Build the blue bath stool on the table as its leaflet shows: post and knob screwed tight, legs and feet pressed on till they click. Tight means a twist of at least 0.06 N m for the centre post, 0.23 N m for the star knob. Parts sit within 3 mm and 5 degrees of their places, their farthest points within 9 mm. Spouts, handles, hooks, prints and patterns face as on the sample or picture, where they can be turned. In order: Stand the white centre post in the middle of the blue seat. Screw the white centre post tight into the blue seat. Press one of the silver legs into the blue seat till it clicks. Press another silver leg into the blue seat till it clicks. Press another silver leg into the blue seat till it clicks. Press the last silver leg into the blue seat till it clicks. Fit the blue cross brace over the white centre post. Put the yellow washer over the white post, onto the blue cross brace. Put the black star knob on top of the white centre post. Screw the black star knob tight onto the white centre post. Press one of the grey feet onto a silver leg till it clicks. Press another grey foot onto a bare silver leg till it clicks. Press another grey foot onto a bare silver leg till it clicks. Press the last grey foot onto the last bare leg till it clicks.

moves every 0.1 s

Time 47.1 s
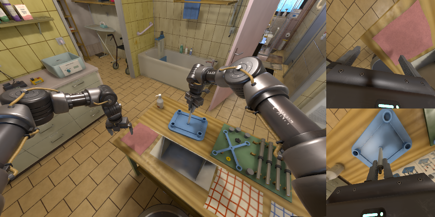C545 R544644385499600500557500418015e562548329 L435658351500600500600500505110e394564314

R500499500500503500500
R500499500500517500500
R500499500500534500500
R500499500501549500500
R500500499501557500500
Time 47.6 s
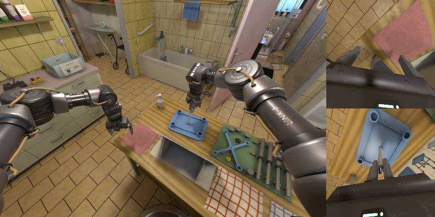C545 R544644385500600500513500401015e562550329 L435658351500600500600500505110e394564314

R501500499501561501500
R501500499500561501500
R501500499500561501500
R500500500500561500500
R500500500501562500500
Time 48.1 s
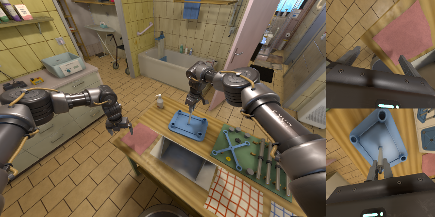C545 R544644385500600500429500430015e561556329 L435658351500600500600500505110e394564314

R499500499501561500500e500503500
R499500499501561501500e502498501
R499500499500561501500e500498500
R500500500500562500500e497499500
R500500500500562500500
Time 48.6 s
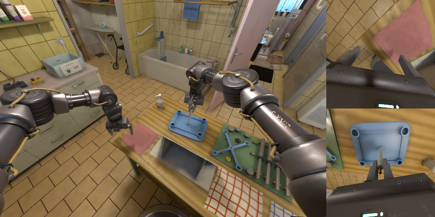C545 R544644385500600500406500533015e560557329 L435658351500600500600500505110e394564314

R499500500500562500500e497500500
R499500500501562500500e500499501
R499500500501561500500e500499500
R499500500500561500500e498499500
R499500500500562500500
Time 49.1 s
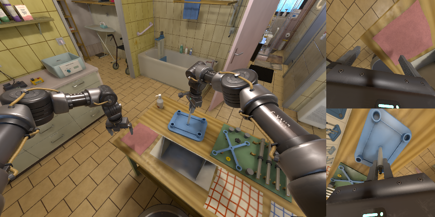C545 R544644385500600499480501598015e560557329 L435658351500600500600500505110e394564314

R499500500500562500500e498499500
R500500501501562501500
R500500501501561501500e502499500
R501500500500561500500e499498500
R500500500500561500500
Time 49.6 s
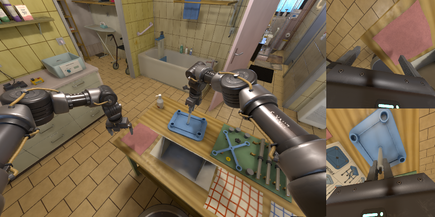C545 R544645385500600499566501575015e560557329 L435658351500600500600500505110e394564314

R500500500500561500500e500500500
R500500500501562501500
R501500500501561500500e504499500
R501500500500560500500
R501500500500556500500
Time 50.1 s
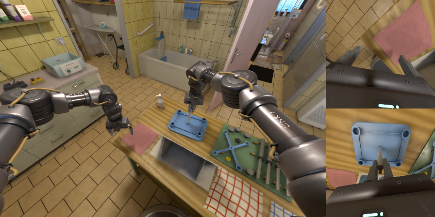C545 R544644385500600500596500474015e560558329 L435658351500600500600500505110e394564314

R500500500500548501500
R501500500500530500500
R501500499500513500500
hold
hold
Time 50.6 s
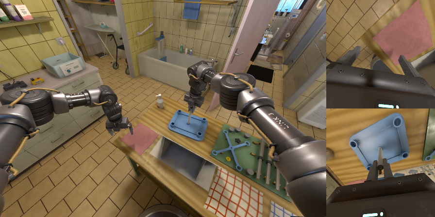C545 R544644385500600500581500442015e559560328 L435658351500600500600500505110e395564314

hold
R500500500500500500506
hold
hold
hold
R500499500500491500500
